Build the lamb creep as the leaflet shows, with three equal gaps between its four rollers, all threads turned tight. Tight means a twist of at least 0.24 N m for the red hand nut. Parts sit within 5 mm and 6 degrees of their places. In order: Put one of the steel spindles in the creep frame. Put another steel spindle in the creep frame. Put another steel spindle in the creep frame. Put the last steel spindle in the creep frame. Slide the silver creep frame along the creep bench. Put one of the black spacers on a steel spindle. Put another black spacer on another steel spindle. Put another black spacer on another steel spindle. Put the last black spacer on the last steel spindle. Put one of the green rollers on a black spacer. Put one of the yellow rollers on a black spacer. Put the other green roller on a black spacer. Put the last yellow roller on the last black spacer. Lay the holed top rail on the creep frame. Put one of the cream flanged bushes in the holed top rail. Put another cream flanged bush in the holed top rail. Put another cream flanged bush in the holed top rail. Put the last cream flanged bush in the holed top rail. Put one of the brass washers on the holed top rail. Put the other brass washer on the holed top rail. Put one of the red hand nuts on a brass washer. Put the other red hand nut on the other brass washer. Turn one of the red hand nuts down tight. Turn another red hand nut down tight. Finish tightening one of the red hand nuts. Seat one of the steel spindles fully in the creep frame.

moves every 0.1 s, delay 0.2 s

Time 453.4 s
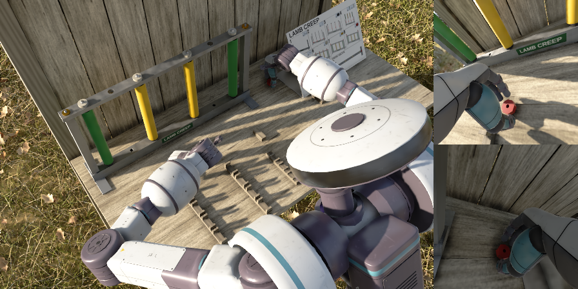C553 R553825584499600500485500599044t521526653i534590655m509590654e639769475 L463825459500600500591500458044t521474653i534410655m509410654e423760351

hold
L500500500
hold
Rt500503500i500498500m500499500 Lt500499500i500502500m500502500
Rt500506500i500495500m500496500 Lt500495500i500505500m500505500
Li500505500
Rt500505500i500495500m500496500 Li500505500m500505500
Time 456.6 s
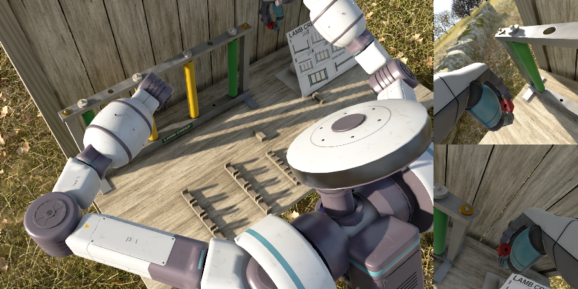C553 R545740580500600500434500575026t521535653i534581655m509583654e636736490 L419750447500600500596500529026t522466653i534420654m509419654e409694346

R479472500500474500500 L461459498499483500500
R478472500500474500500 L457461504499483500500e521422508
R477476499500474500500 L454468512500483501500e528418518
R477481496500475500500 L449470518500482501500e529439528
R475492492500479500500 L455477521501485501500e520477533
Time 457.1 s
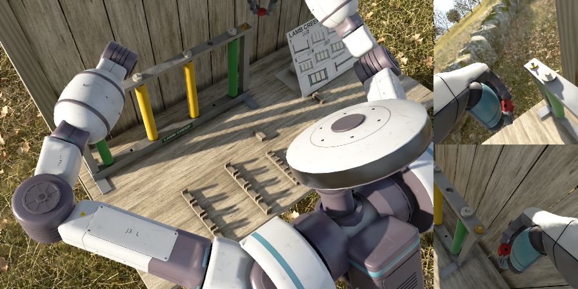C553 R534726579500600500407500536026t521535653i534581655m509583654e619725495 L399731447501600500583499556026t522466653i534420654m509419654e415670349

R473504488500483500500 L467496520500490501500e511503530
R475509488500488500500 L475502516500494501500e508505523
R484506491500493500500 L485503511500496501500e506504516
R494504495 L495501505e502505509
R500500498 Le500502502
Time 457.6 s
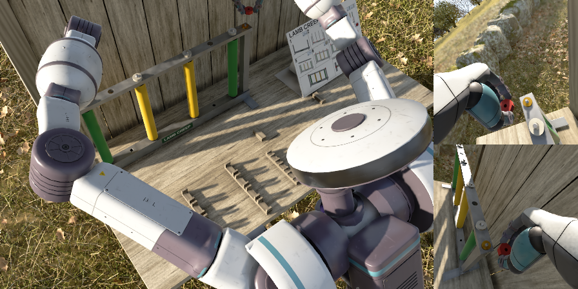C553 R523725575500600501400500510026t521535653i534581655m509583654e608722496 L382725455501600500571499570026t522466653i534420654m509419654e422665362

hold
Rt503513496m499493497
hold
hold
L500501501
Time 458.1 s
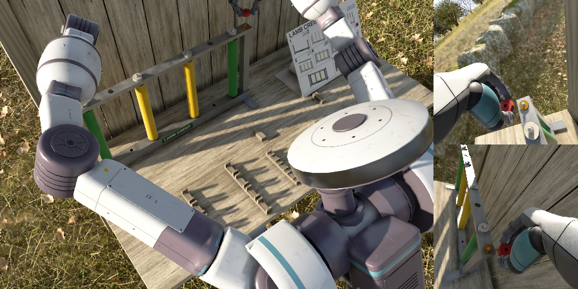C553 R522726574500600500400500509026t522535653i534581655m509582654e608722496 L382724456500600500571500571026t522466653i534420654m509419654e422665363

R500500500500499500500 L500501501
Rt501514497m500494498
R499501500
L499500500
hold
